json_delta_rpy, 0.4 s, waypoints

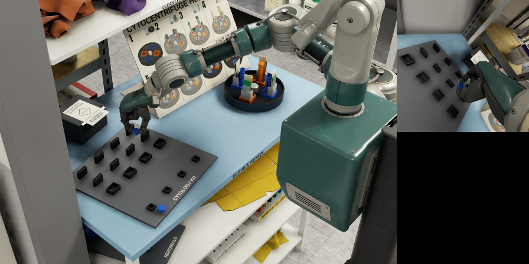R 632 39 88, 0 2 -100, 86 50 0, 6, tips 15 32 124, 16 60 125, 7 45 63, -10 42 56, -22 41 51. Base. Camera -343 834 1113, 52 -56 -64, -74 -68 0

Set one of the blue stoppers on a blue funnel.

{"arm": {"position": {"x": -7.2, "y": -105.3, "z": 18.7}, "rotation": {"roll": -0.7, "pitch": 0.3, "yaw": 14.3}, "grip": 0.00, "thumb": {"thumb_x": 0.8, "thumb_y": 8.9, "thumb_z": -2.5}, "index": {"index_x": 1.4, "index_y": -9.1, "index_z": -2.9}, "middle": {"middle_x": -0.1, "middle_y": 0.1, "middle_z": -0.5}, "ring": {"ring_x": -0.4, "ring_y": 0.3, "ring_z": -0.3}, "little": {"little_x": 0.4, "little_y": 0.1, "little_z": -0.3}}}
